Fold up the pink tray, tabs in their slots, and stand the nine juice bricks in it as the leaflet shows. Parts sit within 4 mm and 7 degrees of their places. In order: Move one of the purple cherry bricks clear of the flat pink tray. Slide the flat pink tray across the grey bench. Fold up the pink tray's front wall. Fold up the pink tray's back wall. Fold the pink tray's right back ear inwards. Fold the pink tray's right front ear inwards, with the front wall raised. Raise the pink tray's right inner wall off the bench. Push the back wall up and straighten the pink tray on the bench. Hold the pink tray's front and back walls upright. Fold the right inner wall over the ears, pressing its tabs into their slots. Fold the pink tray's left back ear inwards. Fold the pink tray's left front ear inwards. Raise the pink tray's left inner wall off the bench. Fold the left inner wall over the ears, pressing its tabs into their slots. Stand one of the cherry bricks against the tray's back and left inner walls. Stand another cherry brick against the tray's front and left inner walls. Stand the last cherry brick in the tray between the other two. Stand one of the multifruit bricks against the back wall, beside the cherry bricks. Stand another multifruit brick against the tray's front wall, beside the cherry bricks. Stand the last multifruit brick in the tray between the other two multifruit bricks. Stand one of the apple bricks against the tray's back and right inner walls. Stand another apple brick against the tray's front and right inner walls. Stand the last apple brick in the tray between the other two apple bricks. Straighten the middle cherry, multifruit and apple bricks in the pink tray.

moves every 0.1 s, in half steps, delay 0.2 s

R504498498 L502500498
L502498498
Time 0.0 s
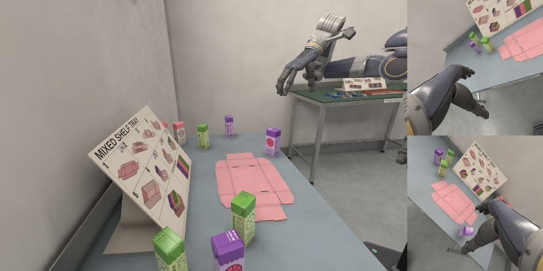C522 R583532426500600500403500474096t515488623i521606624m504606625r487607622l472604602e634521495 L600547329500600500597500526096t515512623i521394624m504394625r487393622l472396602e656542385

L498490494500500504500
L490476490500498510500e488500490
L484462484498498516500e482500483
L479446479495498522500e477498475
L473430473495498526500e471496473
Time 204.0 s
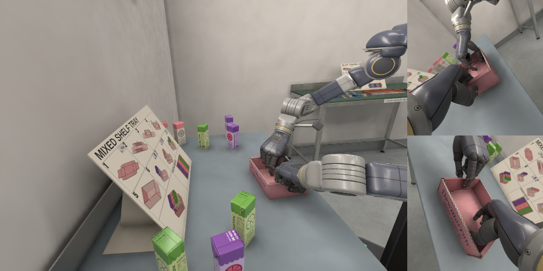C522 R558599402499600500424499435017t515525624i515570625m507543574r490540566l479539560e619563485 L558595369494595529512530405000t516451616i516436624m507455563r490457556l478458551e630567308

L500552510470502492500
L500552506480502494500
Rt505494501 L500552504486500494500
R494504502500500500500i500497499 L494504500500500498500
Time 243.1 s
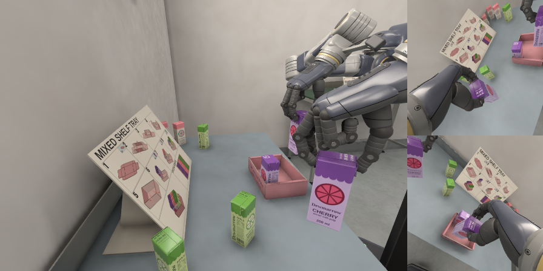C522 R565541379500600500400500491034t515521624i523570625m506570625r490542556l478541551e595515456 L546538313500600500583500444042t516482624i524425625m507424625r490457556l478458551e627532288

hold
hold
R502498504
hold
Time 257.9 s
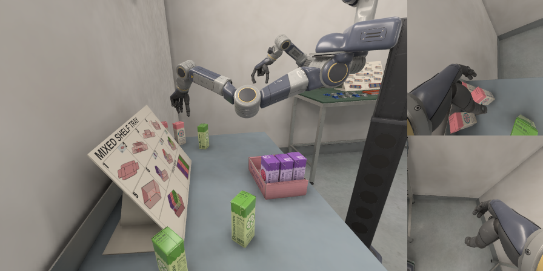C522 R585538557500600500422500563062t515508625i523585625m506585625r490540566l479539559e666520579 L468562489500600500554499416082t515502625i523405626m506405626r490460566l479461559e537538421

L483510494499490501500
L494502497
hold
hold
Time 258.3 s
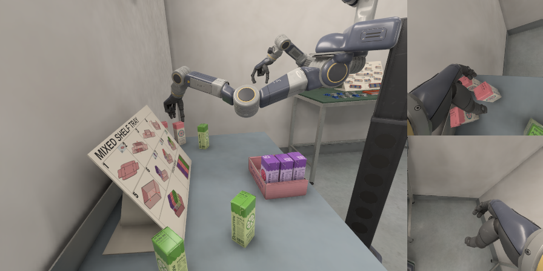C522 R585538557500600500422500563062t515508625i523585625m506585625r490540566l479539559e666520579 L461567486501600500562499421082t515502625i523405626m506405626r490460566l479461559e536538422

hold
L503498500
hold
L503506500t500493500i500507500m500508500
L504522502501496501500t500489500i500511500m500511500
L506532503t500489500i500510500m500511500
L504534502500498500500t500490500i500510500m500512500
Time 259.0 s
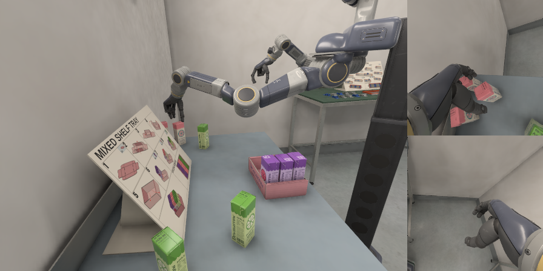C522 R585538557500600500422500563062t515508625i523585625m506585625r490540566l479539559e666520579 L461567486500600500562500422079t515501625i523406626m506407626r490460566l479461559e537538423

L503524500t500490500i500511500m500512500
L503510500t500490500i500511500m500513500
Lt500491500i500512500m500513500
Lt500490500m500506500
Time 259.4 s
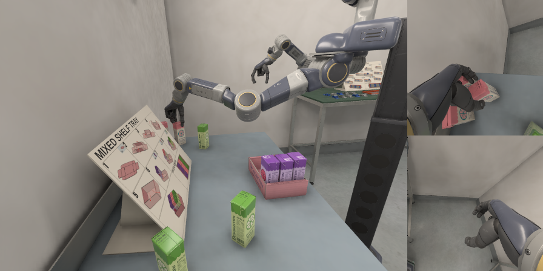C522 R585538557500600500422500563062t515508625i523585625m506585625r490540566l479539559e666520579 L461574487500600500564500423050t515487625i523421626m506423626r490460566l479461559e538542422

Lt500501499i500507499m500499499
Lt500498499i500502499m500504498
Lt501493499i500504499m500507498r500500498l500500499
Lt501487498i500505499m500508498r500500497l500500497
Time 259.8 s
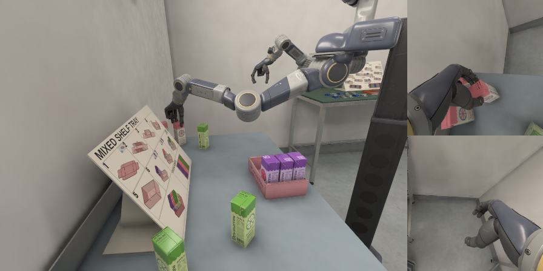C522 R585538557500600500422500563062t515508625i523585625m506585625r490540566l479539559e666520579 L461574487500600500564500423035t515481625i524430626m506430627r490460566l479461559e538542422

Lt501486498l501500497
Li499506499m500507498r500500497
L504484499r500500497l501499498
L506460500l500500498e493476498
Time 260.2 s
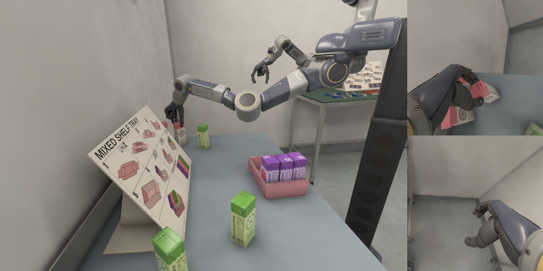C522 R585538557500600500422500563062t515508625i523585625m506585625r490540566l479539559e666520579 L461574487500600500564500423034t515481625i524432626m506432625r490460564l479461557e538543422

L520446501r500500497l500500498
L544446503l500500498
L569448507r500499497l500499498
L590446509
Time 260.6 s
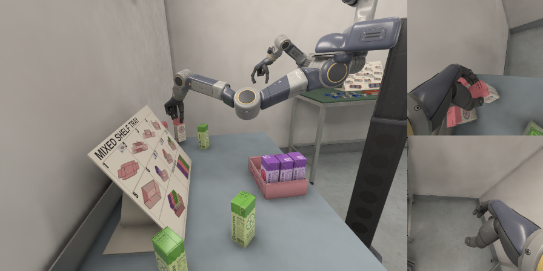C522 R585538557500600500422500563062t515508625i523585625m506585625r490540566l479539559e666520579 L463568487500600500564500423034t515481625i524432626m507432626r490460561l479460554e537540421

L602444509
L606442511r500499498l500499498e505500476
L609442511e501492483
L609442511e497488494
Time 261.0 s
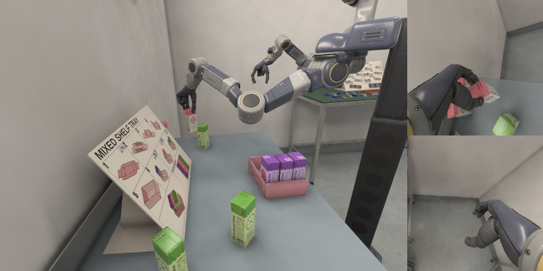C522 R585538557500600500422500563062t515508625i523585625m506585625r490540566l479539559e666520579 L478558488499600500564500423034t515481625i524432626m507432626r490459558l478459553e539542414

L606444511r500498499e494484503
L596448509e493480507
L579456508e491480511
L561466506
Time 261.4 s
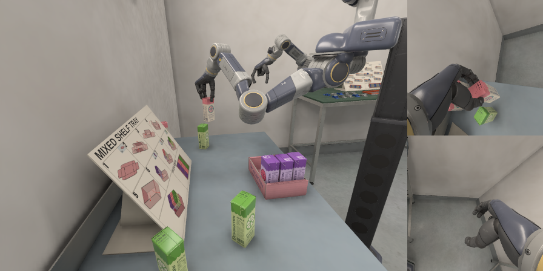C522 R585538557500600500422500563062t515508625i523585625m506585625r490540566l479539559e666520579 L504544491499600500564501423034t515481625i524432626m507432626r490458556l478458551e539540411

L539478504
L518488502
hold
hold
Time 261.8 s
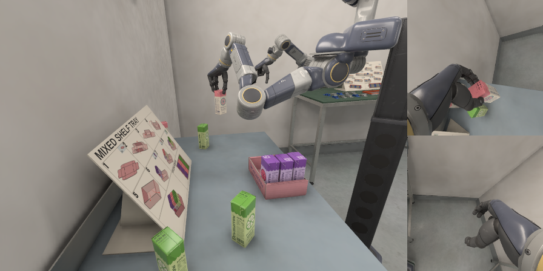C522 R585538557500600500422500563062t515508625i523585625m506585625r490540566l479539559e666520579 L517537492499600500564500423034t515481625i524432626m507432626r490457556l478458551e538537413

hold
B500501504
B501503512
B502506521
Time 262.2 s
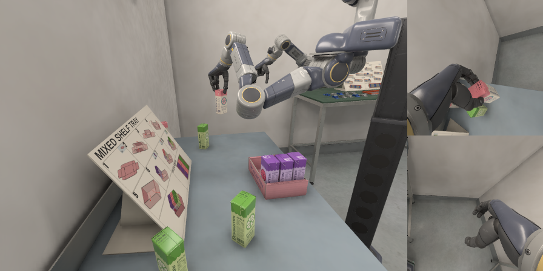C522 R585538557500600500422500563062t515508625i523585625m506585625r490540566l479539559e666520579 L518537492500600500564500423034t515481625i524432626m507432626r490457556l478458551e537537413

B503509530
B504511538
B504513545
B505515551
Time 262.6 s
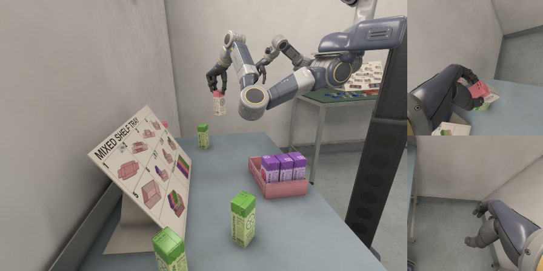C522 R579538553500600500419500559062t515508625i523585625m506585625r490540566l479539559e656520578 L515537485500600500567500426034t515481625i524432626m507432626r490457556l478458551e538537405

B505516558
B505518564
B505520569
B506521572
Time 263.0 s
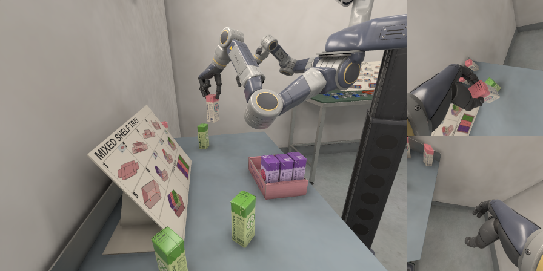C522 R556538534500600500410500545062t515508625i523585625m506585625r490540566l479539559e630520572 L505537456500600500579500439034t515481625i524432626m507432626r490457556l478458551e541537383

B506521575
B507522578
B507523580
B506523580
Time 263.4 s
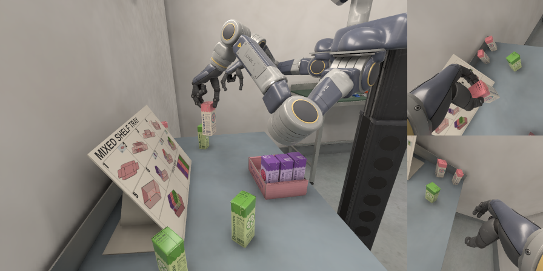C522 R533538503500600500403500523062t515508625i523585625m506585625r490540566l479539559e597520557 L500537416500600500591500458034t515481625i524432626m507432626r490457556l478458551e552537353

B506523579
B506522578
B506522575
Lm499508497 B506521572
